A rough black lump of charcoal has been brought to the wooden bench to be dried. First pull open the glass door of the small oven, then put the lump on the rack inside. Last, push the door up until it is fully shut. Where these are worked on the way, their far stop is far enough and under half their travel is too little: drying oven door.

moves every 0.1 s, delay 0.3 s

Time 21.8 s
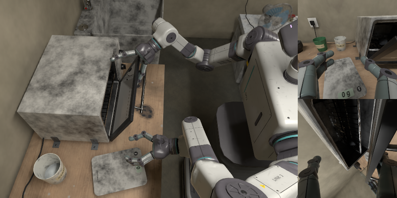C555 R474684416425550456563574478126t500425645i512574647m488575646e580725469 L484703334404526506509508599065t500541645i512459647m488459647e543618266

R476491501501501496500
R480493501
R483494501m500499500
R486495500m500501500
R490496500i500502499
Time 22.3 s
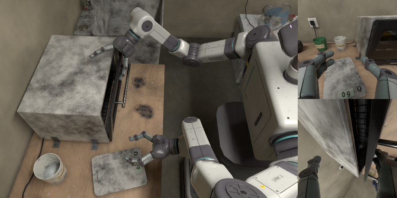C555 R457679416434562457574564478126t500425645i512574647m488573647e559710464 L484703334404526506509508599065t500541645i512459647m488459647e543618266

R495497500
hold
Ri500498501
Rm500499500
R502497500i500497502
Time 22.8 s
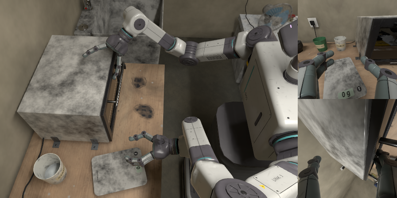C555 R451678417434562457574564478126t500425646i512576646m488575647e555706463 L484703334404526506509508599065t500541645i512459647m488459647e543618266

R505492500i500496502
R509485500
R514477499i500495501
R520474498i500498500e496494500
R530472498i500501499e498496501
R538474497
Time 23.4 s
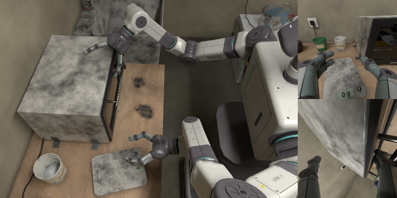C555 R453674417434561458573564478126t500425645i512574647m488574646e555706463 L484703334404526506509508599065t500541645i512459647m488459647e543618266

R539478497
R535484498i500501500
R527489498
R517492498
R509495499
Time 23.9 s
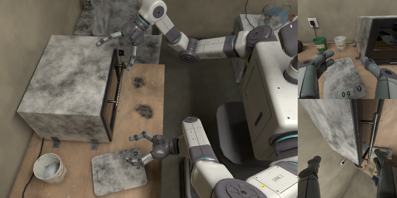C555 R470662415433561458573565478126t500425645i512573646m488574647e555704466 L485703334404526506509508599065t500541645i512459647m488459647e543618266

hold
hold
hold
hold
hold
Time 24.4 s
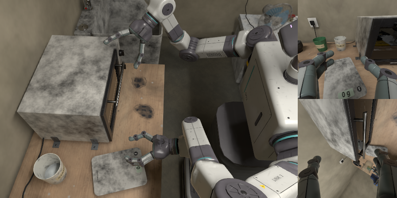C555 R476660415434561458573564478126t500425645i512574647m488574647e556703467 L484703334404526506509508599065t500541645i512459647m488459647e543618266

hold
hold
hold
hold
hold
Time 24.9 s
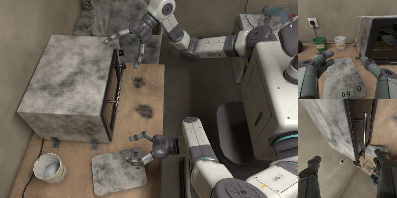C555 R476660415434562457573564478126t500425645i512574647m488574647e556703467 L484703334404526506509508599065t500541645i512459647m488459647e543618266

done
